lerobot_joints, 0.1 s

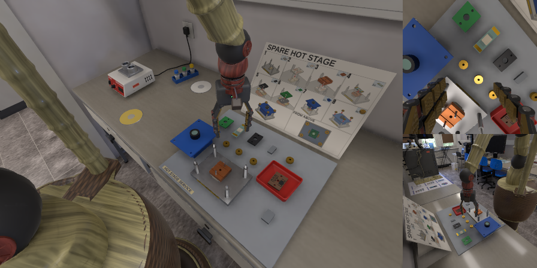R joints -63 14 37 95 -1 34 -45, 268 465 133, 0 -1 -100, 95 31 0, 86. Torso joints 256. Base. Camera 335 0 615, -25 64 -73, 96 25 -10
{"j1.pos": -63.1, "j2.pos": 13.9, "j3.pos": 37.2, "j4.pos": 94.9, "j5.pos": -0.7, "j6.pos": 34.2, "j7.pos": -44.6, "grip.pos": 66, "t1.pos": 256.1, "forward.pos": 0.0, "left.pos": 0.0, "turn_left.pos": 0.0}

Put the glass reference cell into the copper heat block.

{"j1.pos": -64.4, "j2.pos": 19.3, "j3.pos": 35.1, "j4.pos": 88.6, "j5.pos": -0.2, "j6.pos": 36.9, "j7.pos": -66.3, "grip.pos": 66, "t1.pos": 256.1, "forward.pos": 0.1, "left.pos": -0.1, "turn_left.pos": 0.0}
